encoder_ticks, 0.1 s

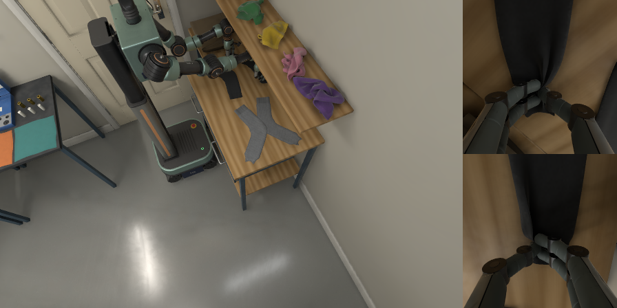R joints 51 -13 31 -9 -78 11, 656 -99 818, 9 0 -100, 100 0 9, 0, tips 0 -7 145, 12 1 147, -12 3 147. L joints 22 -10 80 -9 -100 49, 542 167 818, 4 0 -100, -68 -73 -2, 0, tips 0 6 146, 12 -7 147, -12 -6 146. Torso joints 747. Base. Camera 114 -1166 2148, 11 43 -90, 93 -37 -6
2625,1897,2404,1942,1164,2176,0,0,-7,145,12,1,147,-12,3,147,2302,1935,2956,1942,909,2607,0,0,6,146,12,-7,147,-12,-6,146,747,0,0,2048

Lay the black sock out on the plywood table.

2585,1892,2490,1931,1124,2168,0,0,15,132,12,-17,137,-12,-17,137,2292,1939,2983,1954,895,2604,0,0,-19,132,12,12,138,-12,10,138,746,0,0,2048
